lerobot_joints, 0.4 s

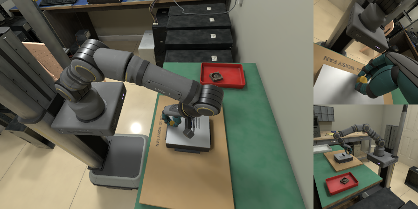R joints 23 43 11 67 3 105 -162, 447 -102 75, 0 -1 -100, -86 51 0, 11, tips 14 28 104, 20 51 105, 5 52 105. Torso joints 510. Base. Camera 474 -395 574, -15 60 -79, 99 10 -11
{"j1.pos": 23.3, "j2.pos": 43.5, "j3.pos": 11.1, "j4.pos": 67.3, "j5.pos": 3.0, "j6.pos": 105.1, "j7.pos": -161.9, "grip.pos": 14, "thumb_x.pos": 13.6, "thumb_y.pos": 27.8, "thumb_z.pos": 103.9, "index_x.pos": 19.9, "index_y.pos": 50.8, "index_z.pos": 104.8, "middle_x.pos": 4.7, "middle_y.pos": 52.4, "middle_z.pos": 104.7, "t1.pos": 510.5, "forward.pos": 0.0, "left.pos": 0.0, "turn_left.pos": 0.0}

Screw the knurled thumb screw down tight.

{"j1.pos": 31.5, "j2.pos": 31.6, "j3.pos": 6.4, "j4.pos": 86.1, "j5.pos": 28.5, "j6.pos": 83.4, "j7.pos": -127.9, "grip.pos": 0, "thumb_x.pos": 13.7, "thumb_y.pos": 45.8, "thumb_z.pos": 96.8, "index_x.pos": 18.0, "index_y.pos": 42.1, "index_z.pos": 101.7, "middle_x.pos": 4.7, "middle_y.pos": 42.8, "middle_z.pos": 100.6, "t1.pos": 510.4, "forward.pos": 0.0, "left.pos": 0.1, "turn_left.pos": 0.0}
